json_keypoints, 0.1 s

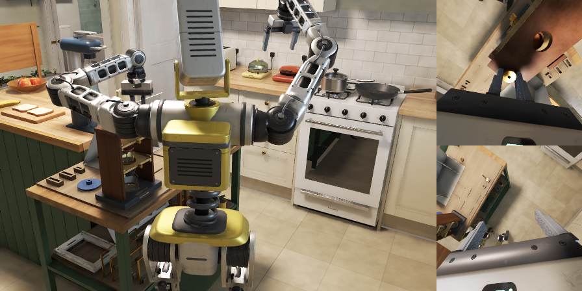R 528 -235 565, 32 12 -94, 37 -93 0, 104. L 385 289 327, 0 0 -100, -8 100 0, 25. Base. Camera -1051 -136 804, 92 8 -38, 9 -100 1
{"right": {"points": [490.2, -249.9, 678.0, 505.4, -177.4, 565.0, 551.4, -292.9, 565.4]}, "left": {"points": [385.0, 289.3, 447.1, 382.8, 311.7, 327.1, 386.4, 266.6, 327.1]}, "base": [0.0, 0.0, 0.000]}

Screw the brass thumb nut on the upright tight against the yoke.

{"right": {"points": [490.1, -249.8, 678.0, 505.4, -177.3, 565.0, 551.4, -292.8, 565.5]}, "left": {"points": [384.9, 289.0, 447.1, 385.0, 306.7, 327.1, 384.0, 271.1, 327.1]}}
